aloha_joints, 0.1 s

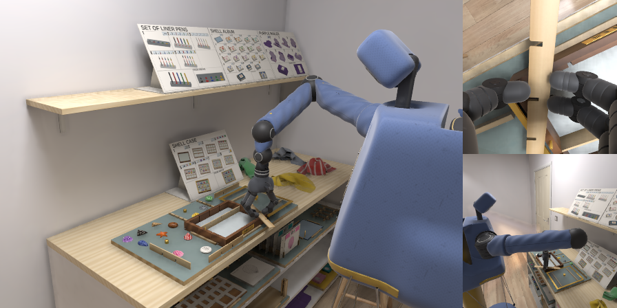R joints 104 40 -114 132 -72 -2 125, 554 -173 58, 0 0 -100, 59 80 0, 19, tips 0 -22 158, 15 19 160, -15 19 160. Torso joints 677. Base. Camera -80 1105 772, 50 -81 -30, -85 -53 3
[1.813, 0.701, -1.998, 2.296, -1.254, -0.039, 2.185, 0.12, 0.000, -0.022, 0.158, 0.015, 0.019, 0.160, -0.015, 0.019, 0.160, 0.677, 0.000, 0.000, 0.000]

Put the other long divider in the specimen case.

[1.812, 0.701, -1.998, 2.297, -1.254, -0.041, 2.186, 0.03, 0.000, -0.018, 0.157, 0.015, 0.016, 0.158, -0.015, 0.016, 0.158, 0.677, 0.000, 0.000, 0.000]
